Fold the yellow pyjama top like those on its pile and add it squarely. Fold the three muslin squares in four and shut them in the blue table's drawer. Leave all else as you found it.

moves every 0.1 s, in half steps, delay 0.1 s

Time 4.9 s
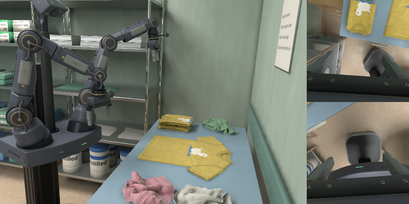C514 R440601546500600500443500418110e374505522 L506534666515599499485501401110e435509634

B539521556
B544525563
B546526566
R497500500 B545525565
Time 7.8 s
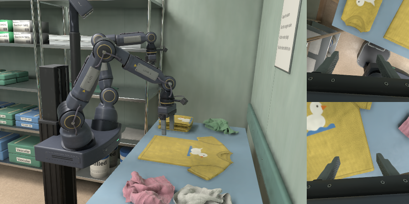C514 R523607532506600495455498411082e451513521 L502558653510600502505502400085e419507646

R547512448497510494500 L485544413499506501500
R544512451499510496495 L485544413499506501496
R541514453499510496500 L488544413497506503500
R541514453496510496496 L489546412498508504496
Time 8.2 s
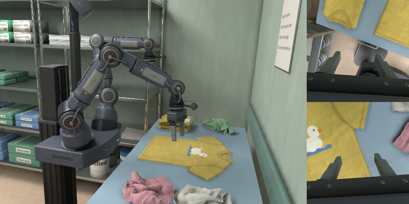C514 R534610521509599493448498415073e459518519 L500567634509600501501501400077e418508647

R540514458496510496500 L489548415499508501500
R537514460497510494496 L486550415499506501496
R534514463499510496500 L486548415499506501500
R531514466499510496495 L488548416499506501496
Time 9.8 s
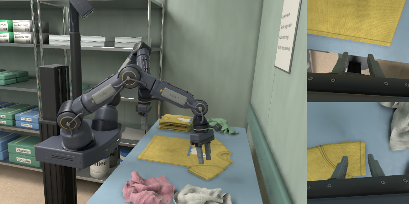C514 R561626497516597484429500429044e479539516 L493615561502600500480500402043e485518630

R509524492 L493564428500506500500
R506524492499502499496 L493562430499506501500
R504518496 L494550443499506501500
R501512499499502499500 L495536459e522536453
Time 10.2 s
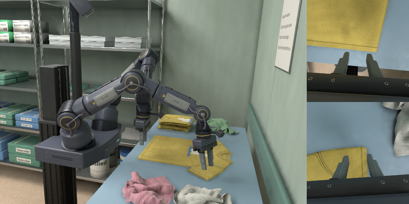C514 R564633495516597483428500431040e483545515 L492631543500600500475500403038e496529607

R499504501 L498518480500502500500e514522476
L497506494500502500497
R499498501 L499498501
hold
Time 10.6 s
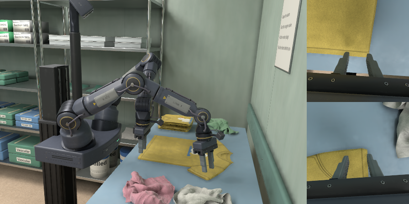C514 R564634495516597482427500432040e483545516 L492634539500600501473501404038e498532604

L499498501500500500497
L499498501500500500497
hold
hold
hold
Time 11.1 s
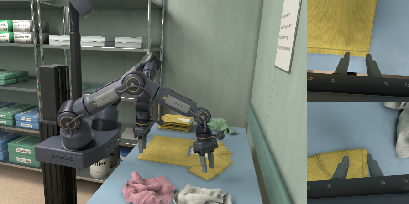C514 R564634495516597482427500431040e483545516 L492634539500600500473500404035e498532604

hold
R497496503 L500500503
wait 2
R497498500
hold
R499500501 L499500501
R501512504 L499512499
R503524506 L500524497
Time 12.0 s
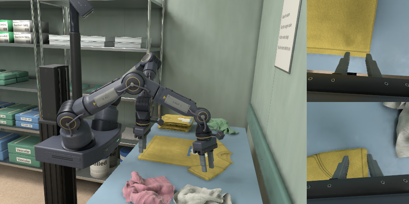C514 R564634495516597482427500431040e483546516 L492635539500600500473500404035e498532604

R503530506 L500530497499498501500
R503528506500500497500 L499528499
R501516504 L497516500
R500506503 L497504500
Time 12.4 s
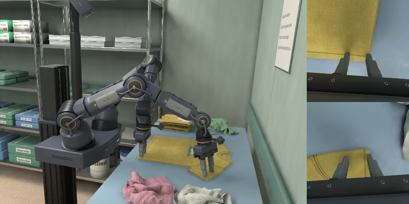C514 R565640496517597483427500431040e485548516 L492640539499600500474500404035e500535601

L500498500
hold
R497498500
R497500500 L499502501
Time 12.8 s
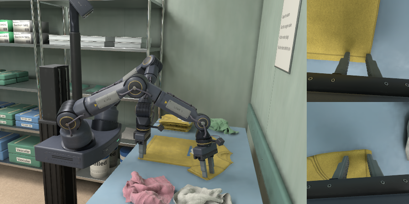C514 R565641497517597483427501431040e485549516 L492641539500600500474500404035e500535601

R497504500 L499504501
R500506500 L497504500
R500504500 L497504500
R499506499 L499504501
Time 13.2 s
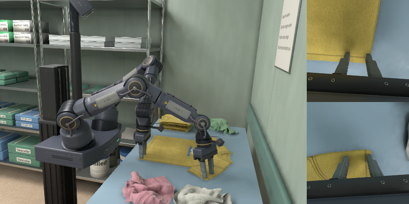C514 R565642496517597483427501431040e485549516 L492642539500600500474500404035e500535601

L499504501
L499504501
hold
hold
R497506500500500500495 L499504501500500500496
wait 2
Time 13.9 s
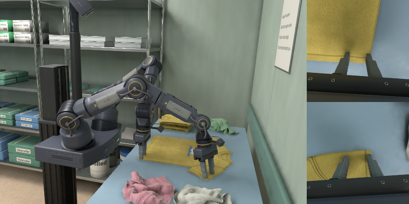C514 R565642496517597482427501431040e485550516 L492642539500600500474500404035e500536600

R497504500
hold
hold
R497506500500500500495 L499504501500500500496
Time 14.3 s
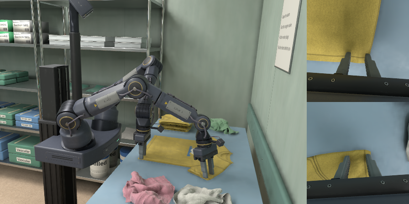C514 R565642496517597482427500431035e485550516 L492642539500600500473500404031e500536600

hold
L499504501499500499497
hold
L499504501500500500500
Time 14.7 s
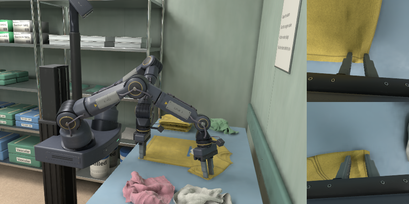C514 R565642496517597482427500431030e485550516 L492642539500600500473500404025e500536600

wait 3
L499504501500500500503
R499504501
hold
R497506500
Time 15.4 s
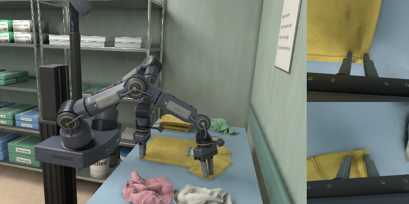C514 R565642496517597482427500431030e485550516 L492642539500600500473500404028e500536600

L499504501500500500497
hold
hold
L499504501500500500509
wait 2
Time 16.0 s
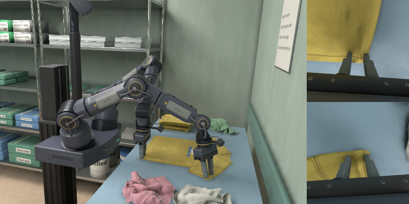C514 R565642496517597482427500431030e485550516 L492642539500600500473500404025e500536600

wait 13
L499506501
hold
L499504501
hold
hold
hold
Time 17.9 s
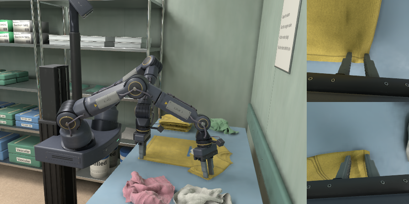C514 R565642496517597482427500431030e485550516 L492642539500600500473500404027e500536600

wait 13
R497506500500500500494 L499504501500500500496
hold
hold
hold
hold
hold
R499506501501500501495 L499504501500500500495
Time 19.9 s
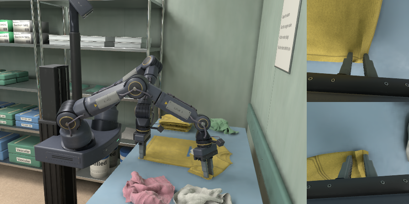C514 R565642496517597482427500431024e485550516 L492642538500600500473500404023e500536600

hold
R497504500500500500495 L499506501499500501495
R497506500
R497506500500500500495 L498504504500498500496
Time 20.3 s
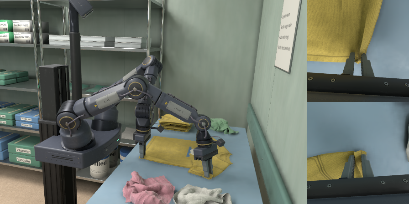C514 R565642496517597482427500431015e485550516 L492642538500600500473500404014e500536600

hold
R497506500500500500497 L499504501500500500497
hold
hold
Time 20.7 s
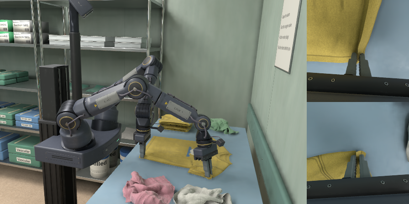C514 R565642496517597482427500431006e485550516 L492642539500600499473499404006e500536600

hold
hold
hold
hold
hold
L499506501
hold
L497504503
hold
hold
hold
hold
hold
hold
hold
hold
hold
hold
L499506501
hold
L499504501
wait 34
R498492504500498500500 L498496504
R498476507 L500484506500500497500
R500452511500496497500 L501468510
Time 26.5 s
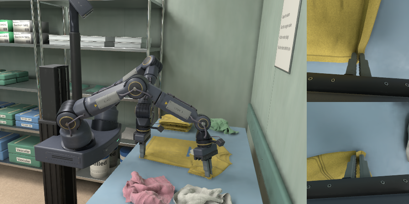C514 R565641496517597482428500431006e485550516 L492642539500600499473499404006e500535601

R499436517499494496495 L500456511499500496500
R501432521497494497500 L501454513499500496500
R502436520497494497500 L501456513499502496500
R505436523497492494500 L502456511499504496500
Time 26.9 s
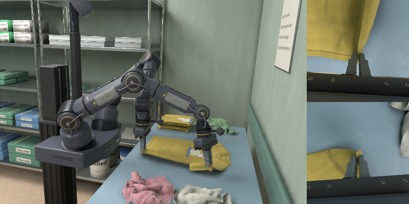C514 R566630499520596482430501428005e482543518 L493634541503600499473500404005e496530605

R505436526497492494500 L500456511
R505436528496492493500 L499458514499504499500
R505438528496492493500 L502462514497504497500
R504438531496492493500 L499462514497504497500e490486531
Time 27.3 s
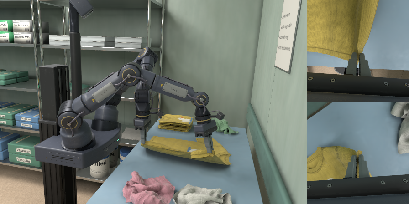C514 R567616505525595481435502424004e477536521 L493624543505600498471499404005e493525611

R504438531496492493500 L499460514499504496500
R504438531496492493500 L501460516499504496500
R503440530499492493500 L501460516499504499500
R502438528498490491500 L501458518499504499500
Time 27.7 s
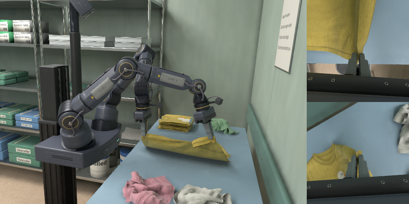C514 R568603511531593480440504420004e473531524 L494616546508600496468499405005e489521618

R500438527496490493500 L501456518497504497500
R499436525496494493500 L501452521497504497500
R499436523496496493500 L503450521497506497500
R498434521496496493500 L503448524499508496500
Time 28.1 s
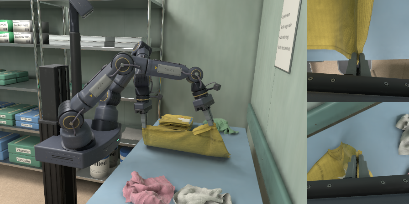C514 R569589517538591481445505417003e469526526 L494606551509599494465497406005e484517626

R498434521496496493500 L502446526499508496500
R496432520498496491500 L503442530497508497500e469488545
R498432518496496490500 L504440531497510497500
R495434518495498491500 L506440533499510496500
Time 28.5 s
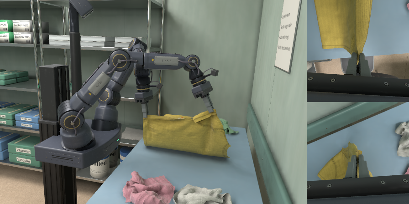C514 R569573522545587479448507415003e464522528 L495593557511599491458497409005e474512638

R494434517496498493500 L504440534499508496500
R491434517496496493500 L503440535497508497500
R490434515498498491500 L504440537497510497500
R485438514499502493500 L501442537499510496500
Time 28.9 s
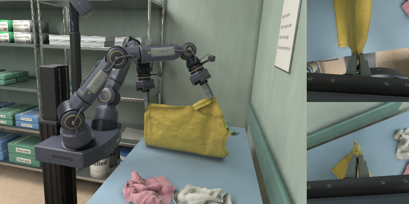C514 R568560526549584478450507414003e461520530 L497581564513598489453496412005e465510644

R483440511500504494500 L500444538502512496500
R476442506503510494500 L498444540503516494500
R466440502507518496500 L498442542505520493500
R458442498509520498500 L495442545506522495500
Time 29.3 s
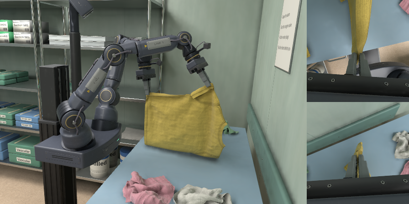C514 R564547528552582476447510416003e458517531 L497569572516598487444498417005e452508649

R452444495509518498500 L494444546506522495500
R449448492509520498500 L494448544506522492500
R448452494510520496500 L494452544506522492500
R446460495510520496500 L494460544506522495500
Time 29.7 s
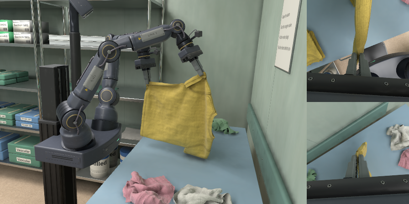C514 R555535527550582474435516426003e452514532 L496557582518598488431504428005e438507651

R444468495509520498500 L497468541506522495500
R441472498510522499500 L500472541509524495500
R438476500510524499500 L500474541510524493500
R435478500510524499500 L498478540509524495500
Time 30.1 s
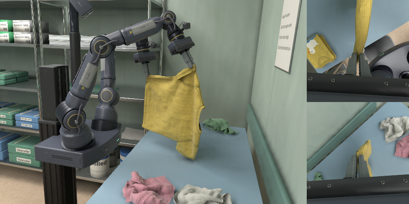C514 R541527526547584472423523440003e441508530 L496549593521597490419511443005e428508652

R432480500510524499500 L497480538509524495500
R429482503511524498500 L499482537509526495500
R430486504511524498500 L499486534509524495500
R429488506510524499500 L499490534509524495500
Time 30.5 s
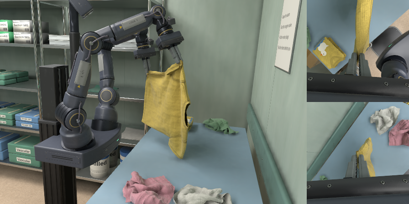C514 R529524527544585471416528454003e433505528 L496545600523597492411517458005e424509653

R429490509510524499500 L497492530509524495500
R432494512507522499500 L495494527509524495500
R434498512507520499500 L493498525507522496500
R434498514507520499500 L493500522506520497500
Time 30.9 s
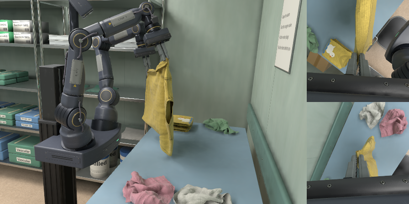C514 R514522528540587470409532472003e423503525 L496543607525597493406523476005e420510653

R434498514506520500500 L492498521506520497500
R434500514506522500500 L493498522506520497500
R433500516508522500500 L495500521506520500500
R434498517506520500500 L494500520506520500500
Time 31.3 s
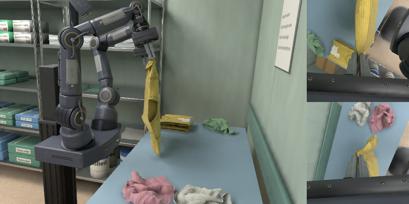C514 R498522532535588468406534490003e413502519 L495543613525596493403525494005e416511655

R434498520506520500500 L492498518506520497500e484504501
R431500523506520500500 L492498518506520497500e484504501
R431500523507522499500 L492498515506522497500
R433500524507522499500 L492500512506522497500
